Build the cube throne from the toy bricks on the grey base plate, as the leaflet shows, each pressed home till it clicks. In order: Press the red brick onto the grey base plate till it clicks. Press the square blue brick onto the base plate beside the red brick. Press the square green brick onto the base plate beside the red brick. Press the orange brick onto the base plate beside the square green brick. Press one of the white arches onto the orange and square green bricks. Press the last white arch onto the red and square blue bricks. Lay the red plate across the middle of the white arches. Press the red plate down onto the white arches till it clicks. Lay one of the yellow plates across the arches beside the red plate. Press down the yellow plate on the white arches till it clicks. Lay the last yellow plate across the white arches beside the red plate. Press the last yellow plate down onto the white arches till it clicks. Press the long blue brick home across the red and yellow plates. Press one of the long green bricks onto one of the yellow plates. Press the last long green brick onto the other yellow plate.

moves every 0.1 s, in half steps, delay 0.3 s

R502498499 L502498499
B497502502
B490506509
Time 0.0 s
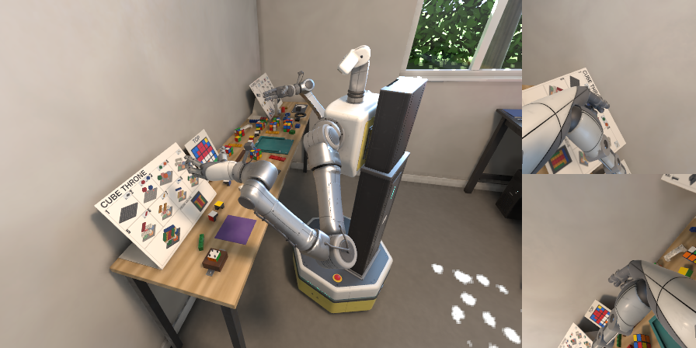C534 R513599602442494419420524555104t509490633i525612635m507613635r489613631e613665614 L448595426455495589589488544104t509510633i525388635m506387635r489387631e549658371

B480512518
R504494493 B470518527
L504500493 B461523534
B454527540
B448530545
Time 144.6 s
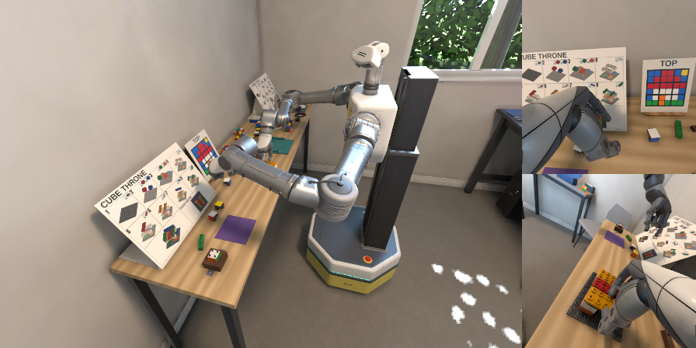C534 R499663516510599496453501412013t516530623i518570623m507548568r489547560e541615622 L453636456499587550600499504025t514478634i516421636m507453580r489457571e546608378

R504492501t500498500i500503501
R504480501t499496500i499505501
R502470501i499503500m500499503r500499503
R502470501t500499500m500500506r500497507
R502478501t500500499m500500506r500497507
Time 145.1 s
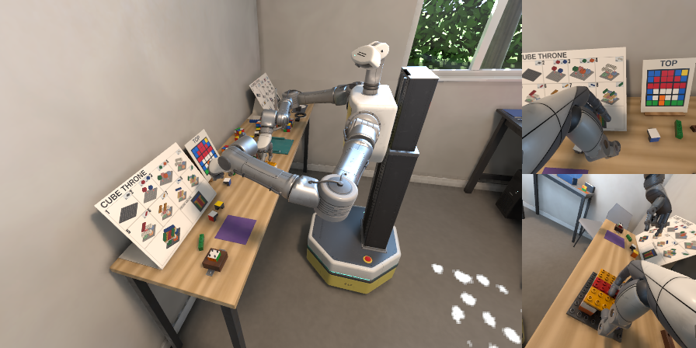C534 R499662516510599496453502412016t516528623i518572623m507548568r489547560e541615622 L452636456499587550600499504025t514478634i516421636m507453580r489457571e546608378

R501486502t500501499m500500507r500498506
Rm500499505r500499504
Rm500499504r500500503
hold
hold
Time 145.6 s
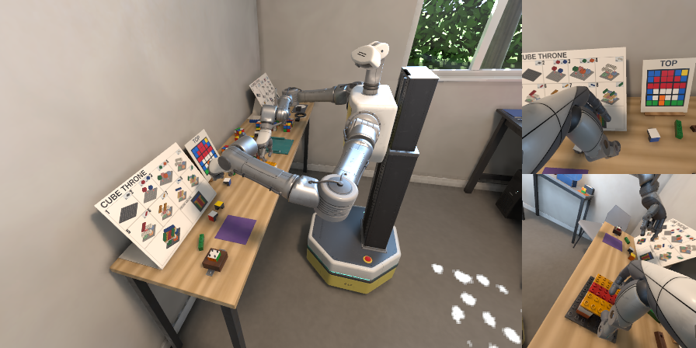C534 R499656516510599496453502412019t516526622i517575623m507548576r489544568e540611622 L452636455499587550600499504025t514478634i516421636m507453580r489457571e546608378

Rt500503501i500504502m500500502
Rt503517504i500522505m499503519r500499507
Rt508546499i503549501m497530549r498509536
Rt512567484i505561488m497586546r495553557
Rt512557477i511552477m499606513r492601532
Rm501583478r493599493
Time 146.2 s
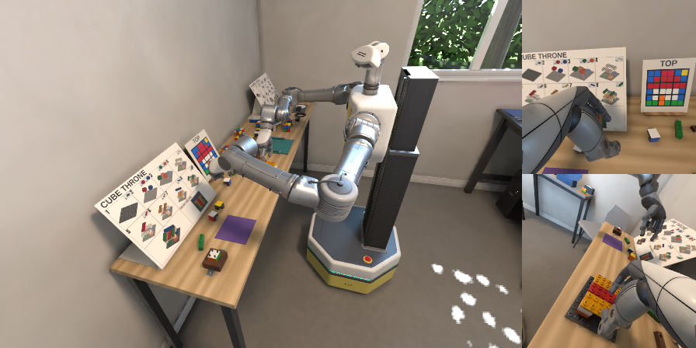C534 R499656516510599496453502412017t516531624i517583627m506546586r489543573e540611622 L452636456499587550600499504025t514478634i516421636m507453580r489457571e546608378

R504498501t503513488i506511490r498557474
Rt501503497i501499501m501509492r500516488
Rt499494501i493476520m499480514r501495505
Rt497478499i489441532m499421521r502451523
Rt494459490i492413523m501392483r506405503
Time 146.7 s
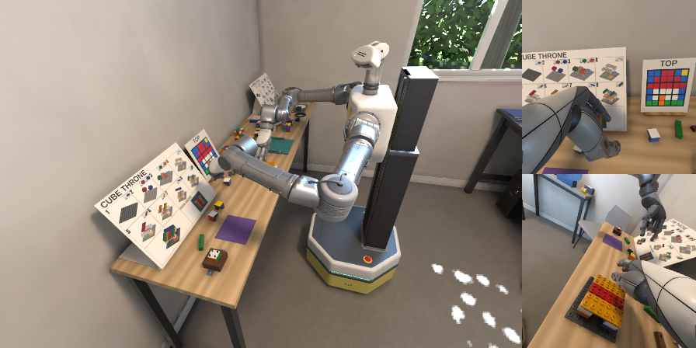C534 R499656516510599496453502412040t530602604i528653607m504663613r480652610e540611622 L452636456499587550600499504025t514478634i516421636m507453580r489457571e546608378

Rt494455484i498426506m503417451r507406460
R502498501t497471484i501460498m502466452r505447443
Rt500490487r502487462
Rt500497495i500495499m500499493
Rt500498497i500497499
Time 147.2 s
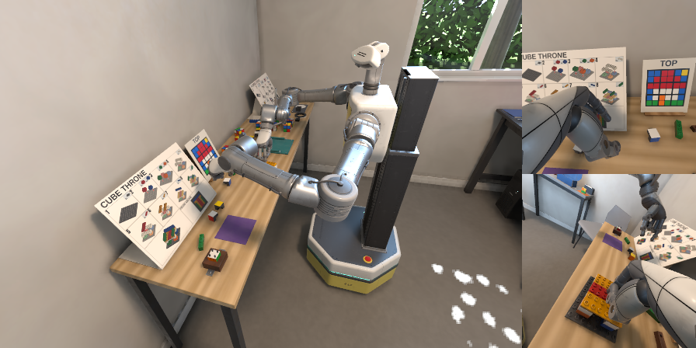C534 R499656516510599497453502412000t523560601i517573639m505553603r487557610e540611622 L452636456499587550600499504025t514478634i516421636m507453580r489457571e546608378

R499502504499500502500i500497499r500500499
R495506509t500499498
R495508511498500501500i500499500
R498504508
hold
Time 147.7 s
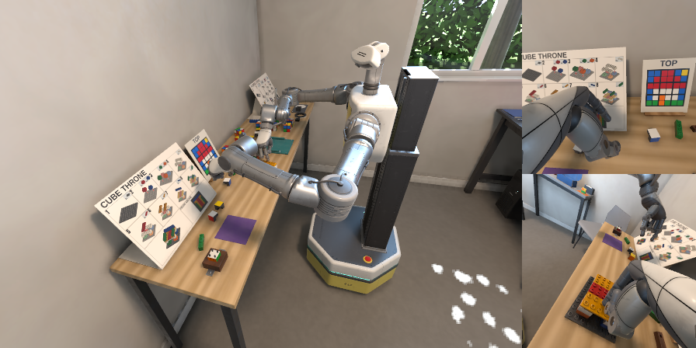C534 R499657516510599496453501412000t522548588i518553635m506547580r489544572e540611622 L452636455499587550600499504025t514478634i516421636m507453580r489457571e546608378

hold
hold
R502504499
R502510499
R502512499
R502512501
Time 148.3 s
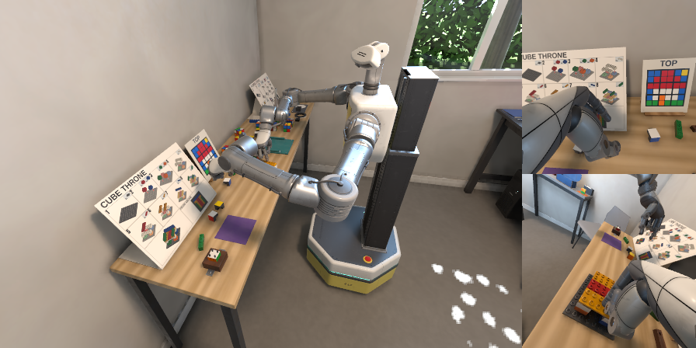C534 R498658517509599495453500412000t522548587i519551634m506547580r489544572e541612623 L452636455499587550600499504025t514478634i516421636m507453580r489457571e546608378

R502516501
R504526501
R503532503
R505536504
R507536506503500497500
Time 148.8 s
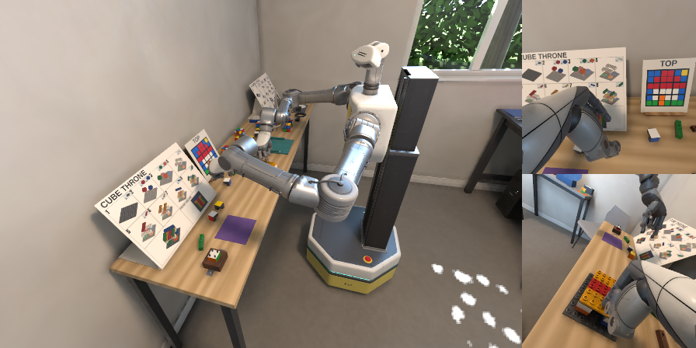C534 R498660517509599495453500412000t522548587i519550634m506547580r489544572e541614622 L453636455499587550600499504025t514478634i516421636m507453580r489457571e546608378

R507534506i499504502
R507522506
R508508509i499507502
R508492509i499506502
R507482506
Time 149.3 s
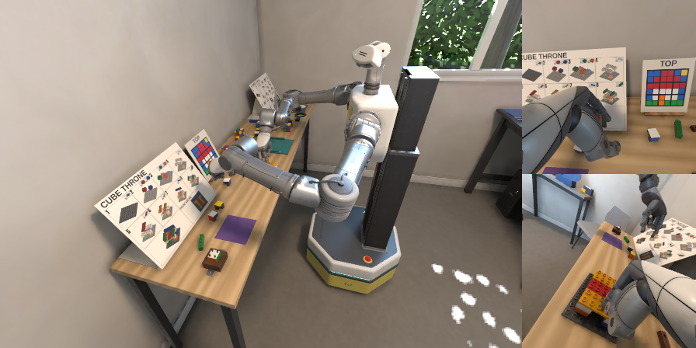C534 R497661516509599494453499412000t522547587i519547633m506547580r489544572e541615622 L453636455499587550600499504025t514478634i516421636m507453580r489457571e545608378

R504482501i500501501
Ri500498500
R504496501i500499500
hold
R501496502
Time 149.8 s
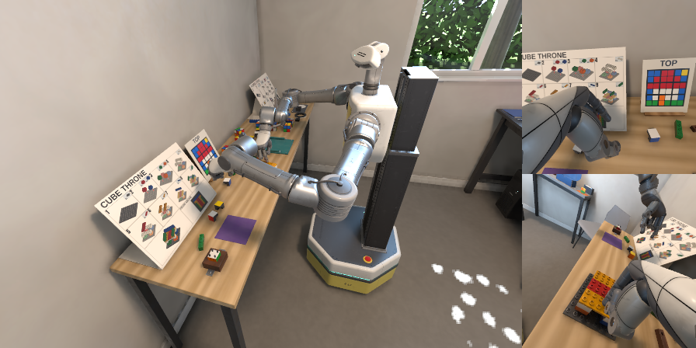C534 R498659517510599496453501412000t522548587i518553635m506547580r489544572e541613622 L452636456499587550600499504025t514478634i516421636m507453580r489457571e545608378

R502488501
R502478501
R504472501
R504474501e496476499
R502484501e498486499
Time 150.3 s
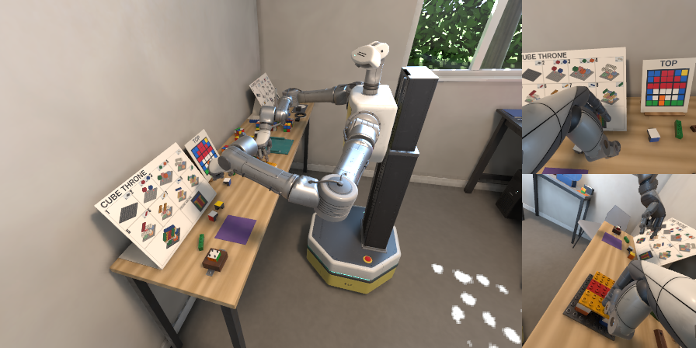C534 R498658517510599496453501412000t522548587i518552635m506547580r489544572e541612622 L452636456499587550600499504025t514478634i516421636m507453580r489457571e546608378

Re499496498
R502498501
hold
hold
Rt499501508i499509502
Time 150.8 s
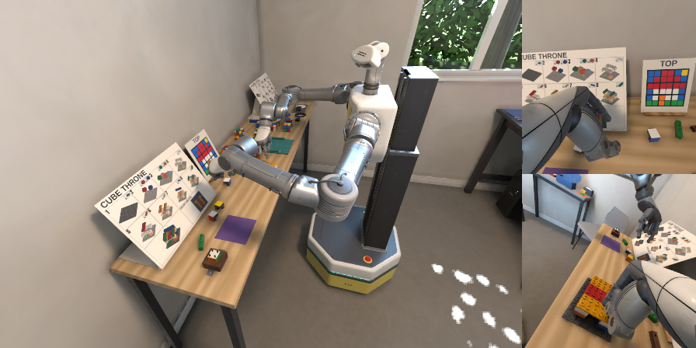C534 R498653517510599496453501412000t522548587i518552635m506547580r489544572e540608622 L452636455499587550600499504025t514478634i516421636m507453580r489457571e546608378

Rt496492531i498528504
Rt490467545i497544503
Rt488448535i499546499
Rt491455514i500536495
Rt495473500
hold
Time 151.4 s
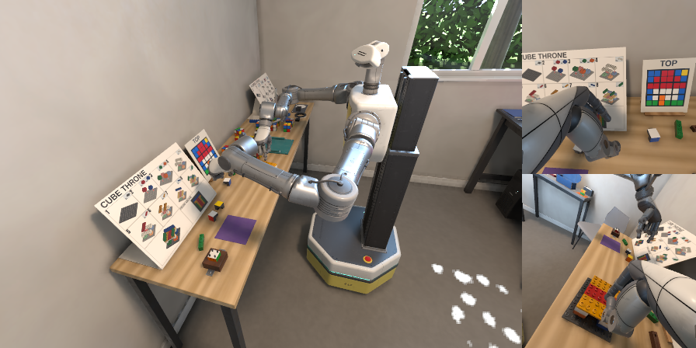C534 R498653517510599496453501412007t518538619i516576639m506547580r489544572e540608622 L452636456499587550600499504025t514478634i516421636m507453580r489457571e546608378

hold
R502490509499504502500t501503500i500499500
R501480517499508502500t501506500i500496500
R499480539499518502500t502509501i500494500
R495486559501528502500t502509500i500494499
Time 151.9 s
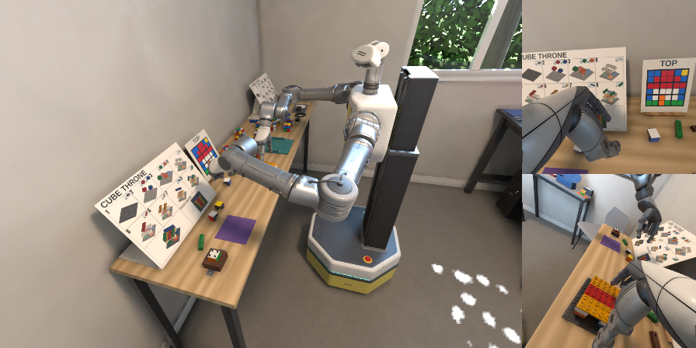C534 R498653517510599496453501412072t509490633i516609635m506547580r489544572e540608622 L452636456499587550600499504025t514478634i516421636m507453580r489457571e546608378

R495492574501534502500t502510500
R494496577501536502500t502510500i500498498
R493498579501538502500t502510500i500497499
R493498579501538502500t502511500i500493499
R495498580502538501500t502511500i500491500
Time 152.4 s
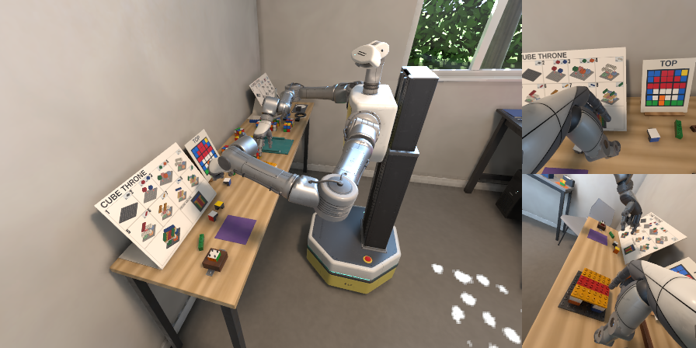C534 R497649528507600494437500423052t511504634i517597636m506547580r489544572e546607632 L452636456499587550600499504025t514478634i516421636m507453580r489457571e546608378

R495498580502538501500t502509500i500490500
R493498579503538503500t500501500i499489500
R493498579503536503500t500500501i500495500
R493500579504536501500t500499500i500495500
R494500577502538501500t500501500e530492525
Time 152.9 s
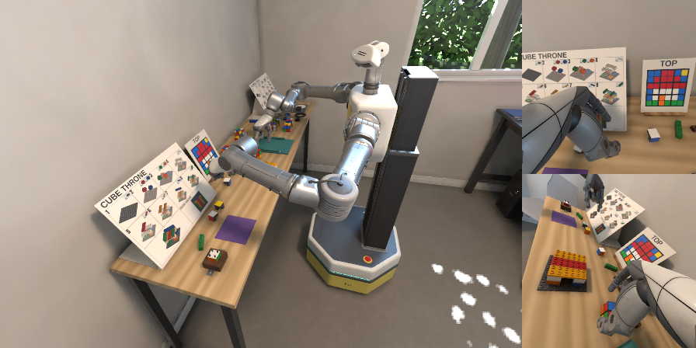C534 R495649550503600493414499450031t514520634i517588635m506547580r489544572e557609644 L452636456499587550600499504025t514478634i516421636m507453580r489457571e546608378

R494498577502538501500t501503500e529494523
R493498579504538501500t500504499i500496499r500500499e527498521
R493498579504538501500t500501500i500499500e527496521
R494498577504538501500t500501500i500499500
R494498577504538501500t500507499i500493499m500500499r500500499
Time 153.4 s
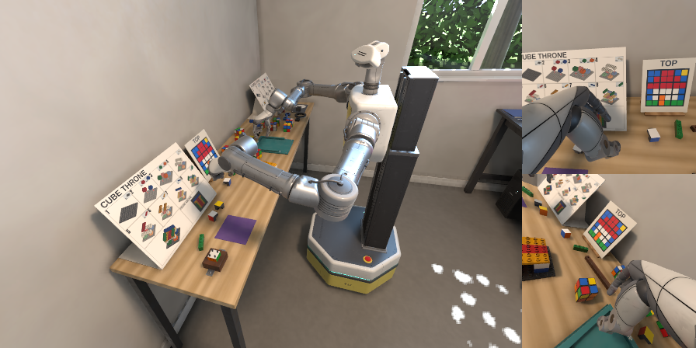C534 R492649571500600494402499482027t514520634i517580635m506547580r489544572e567608653 L452636456499587550600499504025t514478634i516421636m507453580r489457571e546608378

R493498579504538501500t500501500i499500500m500501500r500500501
R493498579504538501500r500500501
R492498579504538499500i500503501m500500501
R492498577504536499500
R494498577504536499500e510490507
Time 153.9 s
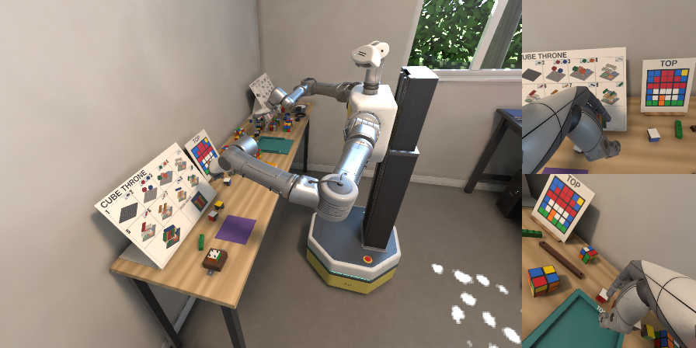C534 R490649592498600497402498518019t515526633i517575635m506547579r489544571e574608658 L452636456499587550600499504025t514478634i516421636m507453580r489457571e546608378

R493498579504538499500
R493498579504538499500
R492498577502538501500
R492498577502538501500
R493498579504538499500
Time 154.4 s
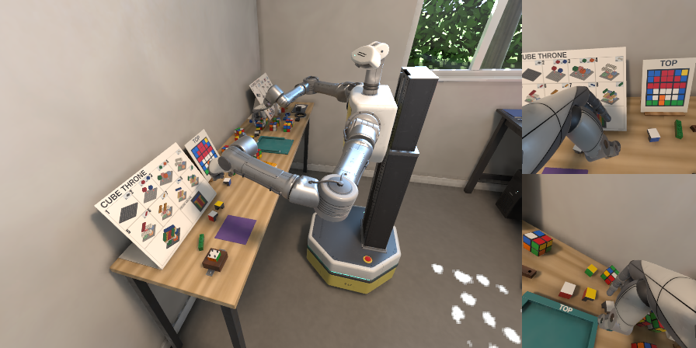C534 R488649613498600501414498550023t514523634i517579636m506547580r489544571e578606660 L453636456499587550600499504025t514478634i516421636m507453580r489457571e546608378

R493498579504538499500e491496495
R492498577502538499500e491492495
R492498577502538499500
R493498579503538497500
R492498579505538497500
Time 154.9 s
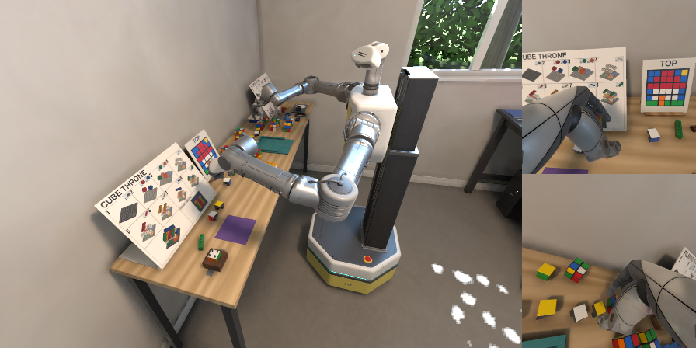C534 R485649634500600503437497577023t514523634i517579636m506547580r489544571e578605660 L452636456499587550600499504025t514478634i516421636m507453580r489457571e546608378

R492498577504538499500
R492498577502538499500
R493498579502538499500
R492500579502536499500e469498478
R492502579503536497500e464494473
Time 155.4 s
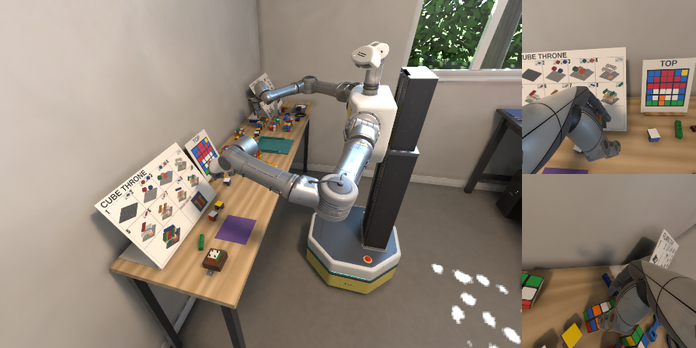C534 R483649655504600505468497595023t514523634i517579636m506547580r489544571e575605658 L452636456499587550600499504025t514478634i516421636m507453580r489457571e546608378

R492504579502536499500
R493520575502534499500
R495534567502530499500
R500538544
R502530521502506501500
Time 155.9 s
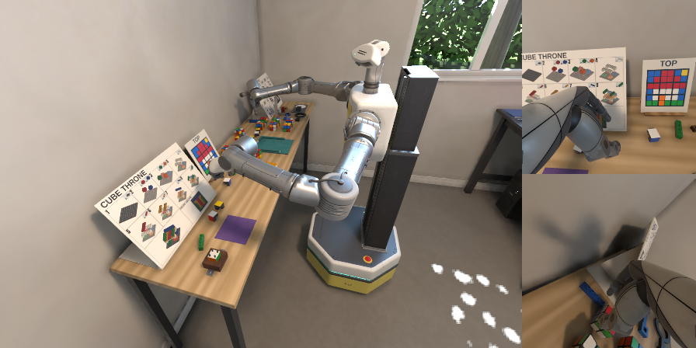C534 R481649677508600503502497600023t514523634i517579636m506547580r489544571e566604652 L453636456499587549600499504025t514478634i516421636m507453580r489457571e546607377

R502518507
hold
R502500499
hold
hold
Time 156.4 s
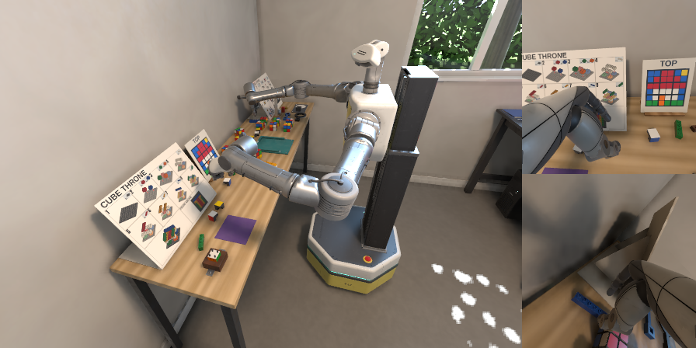C534 R480657687509600503516496599023t514523634i517579636m506547580r489544571e561608647 L453636456499587550600499504025t514478634i516421636m507453580r489457571e546607377

R501512504t500502500i499497499
R500526508t501505500i500494499
R499548512500502500500i500495500
R499560512t501504500
R500552508t501503500i500496500
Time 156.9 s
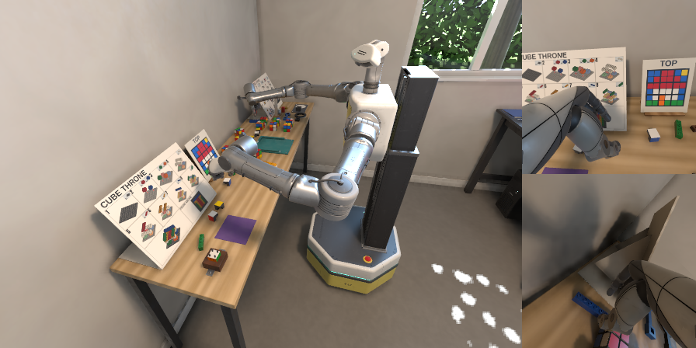C534 R480658687509600503516496599023t514524634i516578635m506547580r489544571e561609647 L453636456499587550600499504025t514478634i516421636m507453580r489457571e546607377

R501536504t501503500i500495500
R501516502t501503500i500495500
R502504499t501503500i500495500
Rt500503500i500495500
Rt500503500i500495500
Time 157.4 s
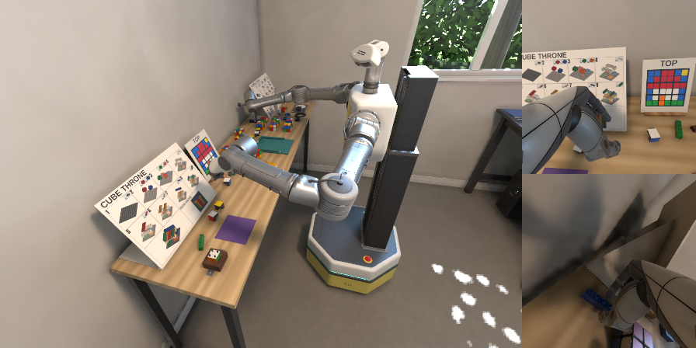C534 R479671690509600503517496598013t515530634i517571635m506547580r489544571e558615644 L452636456499587550600499504025t514478634i516421636m507453580r489457571e546607377

Rt500503500i500495500
Rt500503500i500494500
Rt500499500i500498499
Rt501516495i503484493m500500499r500500498
Rt504532486i506470484m500500497r500500497
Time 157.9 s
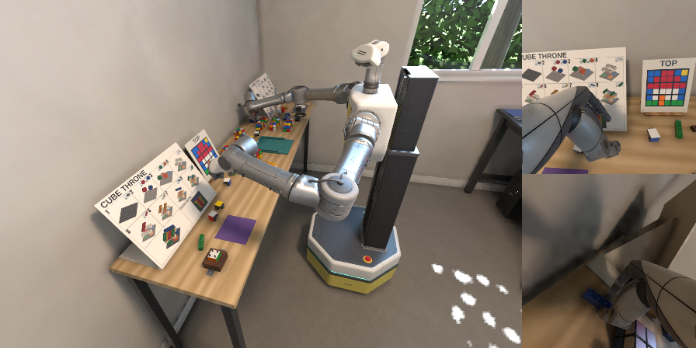C534 R479671689509600503517496598005t516534634i517564636m506547580r489544571e558616644 L452636456499587550600499504025t514478634i516421636m507453580r489457571e546607377

Rt506543478i509462477r500500497
Rt506542478i508463477m500500497r500500497
R504488501t505541479m500500497r500500497
R504472501t505540479i508462477m500500497r500500497
R502446501t505540479m500500497r500501497e497470503
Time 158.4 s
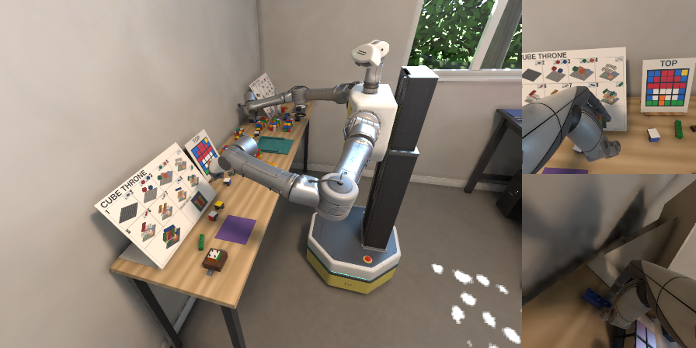C534 R479671689509600503517496598002t516536634i518561635m506547578r489544569e558616644 L452636456499587550600499504025t514478634i516421636m507453580r489457571e546607377

R502424499t505540479m500500497r500501497e494460505
R504414499t505540479m500500497r500501497e491456504
R504418499t505540480m500500497r500501497
R504438501t505540480m500500497
R502462501t505540479m500500497r500501498
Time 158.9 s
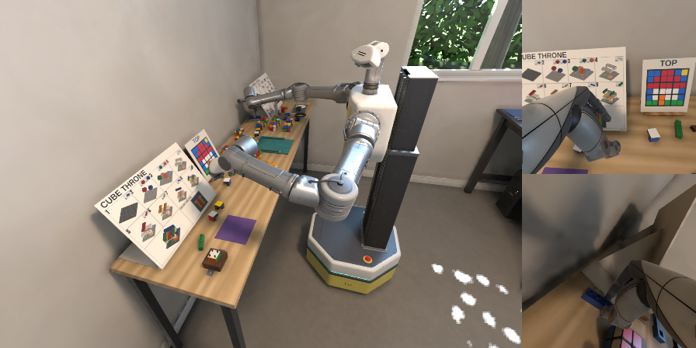C534 R479661689509600503517495598001t516537633i518561635m507547573r489545564e559610646 L453636456499587550600499504025t514478634i516421636m507453580r489457571e546608377

R502482501t505540479m500501498r500501499
Rt505540479m500501498
Rt505540479
R504500501t505540479
Rt505540479
